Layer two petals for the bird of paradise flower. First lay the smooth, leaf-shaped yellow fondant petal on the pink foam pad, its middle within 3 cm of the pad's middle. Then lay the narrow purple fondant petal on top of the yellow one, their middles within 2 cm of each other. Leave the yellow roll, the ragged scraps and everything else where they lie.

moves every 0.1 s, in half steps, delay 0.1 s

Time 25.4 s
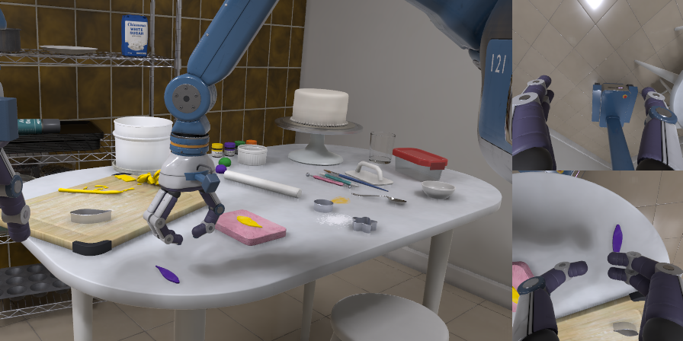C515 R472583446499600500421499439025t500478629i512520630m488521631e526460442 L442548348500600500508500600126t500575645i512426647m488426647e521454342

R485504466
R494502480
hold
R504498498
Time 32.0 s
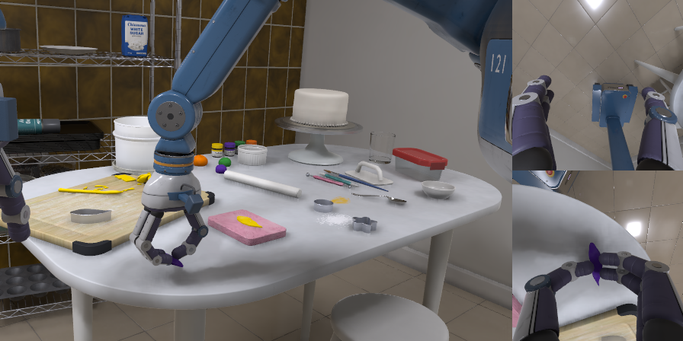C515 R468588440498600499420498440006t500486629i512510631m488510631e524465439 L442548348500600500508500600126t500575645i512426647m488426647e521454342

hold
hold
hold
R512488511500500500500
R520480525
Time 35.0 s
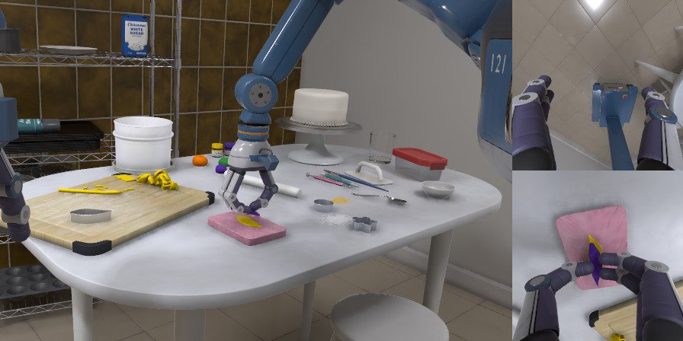C515 R498587495500600499417499444006t500486630i512510630m488509631e547460500 L442548348500600500508500600126t500575645i512426647m488426647e521454342

R510520504
R511512503
R511506503
Rt500499500i500502500m500502500
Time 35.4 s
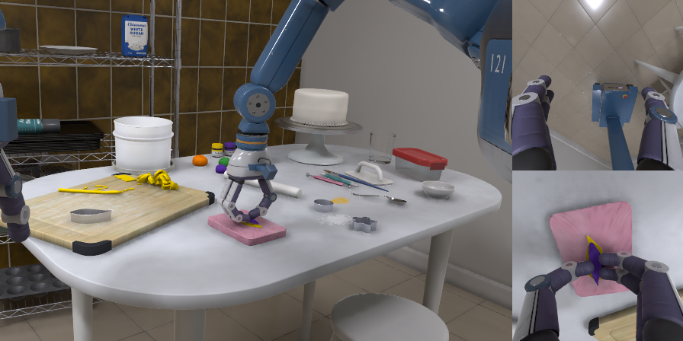C515 R498591496500600499417499444006t500486630i512510630m488509631e545462499 L442548348500600500508500600126t500575645i512426647m488426647e521454342

R511498503t500495500i500507500m500507500
Rt500493500i500509500m500510500
Ri500508500
hold
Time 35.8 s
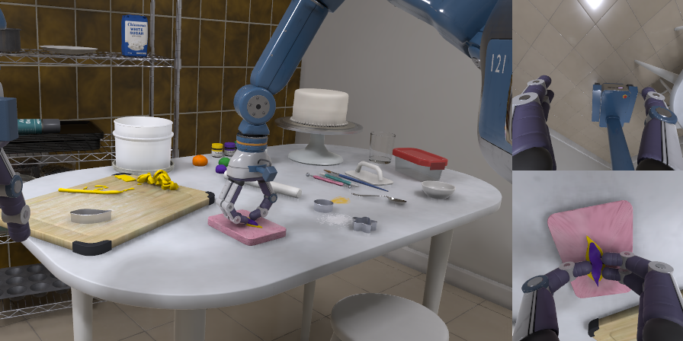C515 R498591496500600499417499444018t500481630i512516630m488516631e545462499 L442548348500600500508500600126t500575645i512426647m488426647e521454342

hold
hold
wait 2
R511490503
R511482503
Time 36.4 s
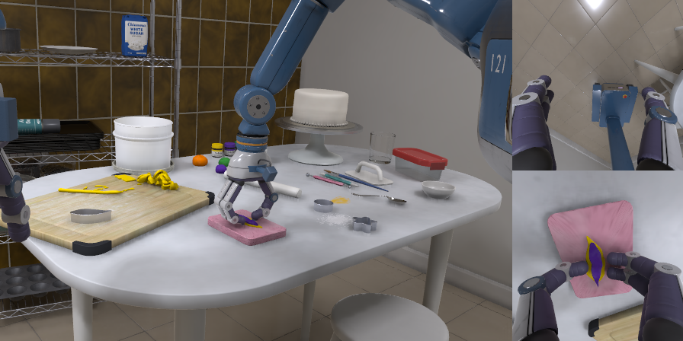C515 R498591496500600499417499444023t500479629i512520631m488519631e545462499 L442548348500600500508500600126t500575645i512426647m488426647e521454342

R511470503
R513458501t500495500i500505500m500505500
R518442495t500486503i500517506m500517506
R522428491t500482511i500524515m500524515
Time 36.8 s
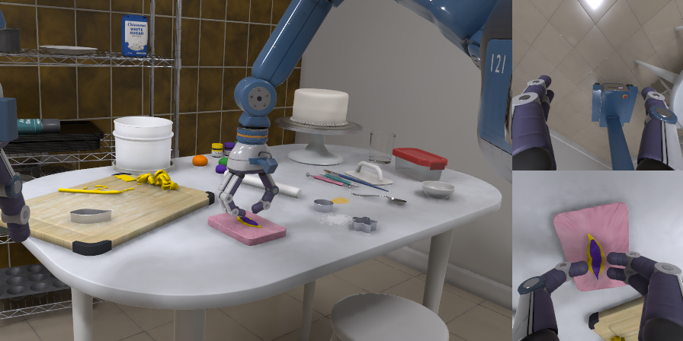C515 R498585495499600499417499444028t500477630i512522631m488522631e550458501 L442548348500600500508500600126t500575645i512426647m488426647e521454342

R529424487t500478515
R534426485
R532442487i500506503m500506503
R527456490501500496500
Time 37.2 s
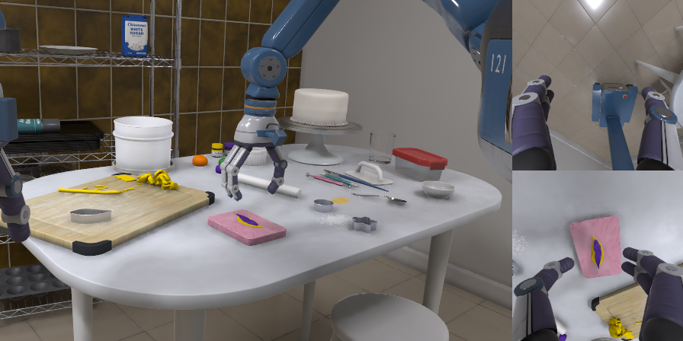C515 R502570492499600499417499444074t500453645i512545645m488544646e561450504 L442548348500600500508500600126t500575645i512426647m488426647e521454342

R521476495i500502501
Rt500499499
Rt500499500
R511498505500502500500
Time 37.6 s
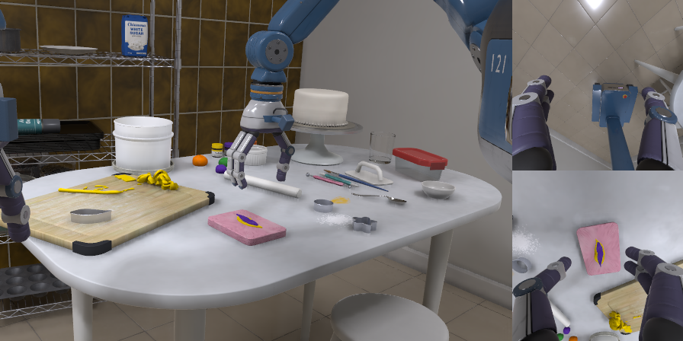C515 R503566490500600500417500444079t500452645i512548646m488548647e563449503 L442548348500600500508500600126t500575645i512426647m488426647e521454342

R511498503
R511498503
hold
hold
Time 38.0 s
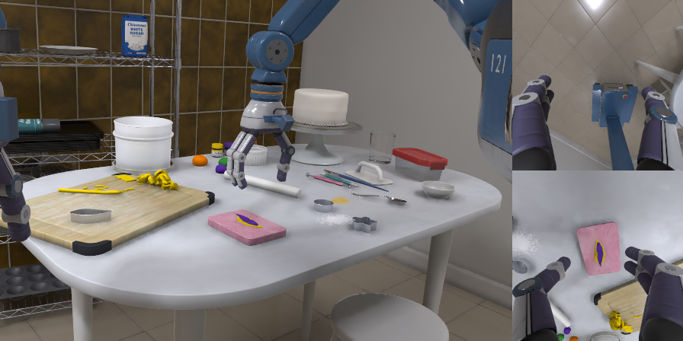C515 R503566490500600500417500444080t500451645i512548647m488548647e563449504 L442548348500600500508500600126t500575645i512426647m488426647e521454342

hold
hold
hold
hold
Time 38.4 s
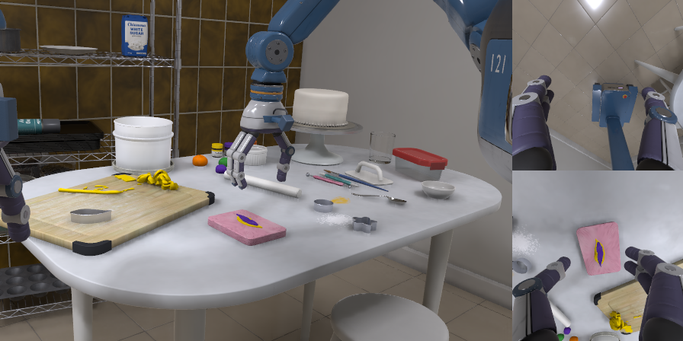C515 R503566491500600500417500444080t500451645i512548647m488548647e563449504 L442548348500600500508500600126t500575645i512426647m488426647e521454342

hold
hold
hold
hold
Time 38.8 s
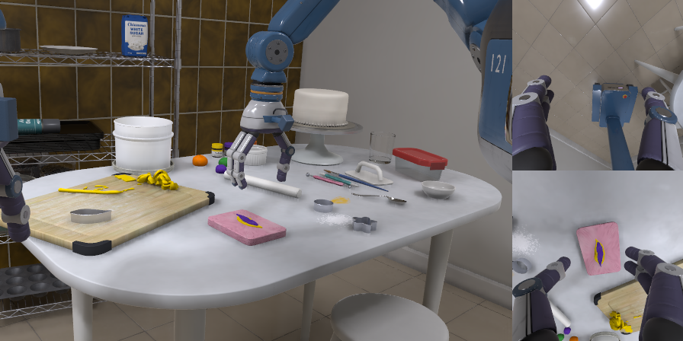C515 R503566491500600500417500444080t500451645i512548647m488548647e563449504 L442548348500600500508500600126t500575645i512426647m488426647e521454342

done
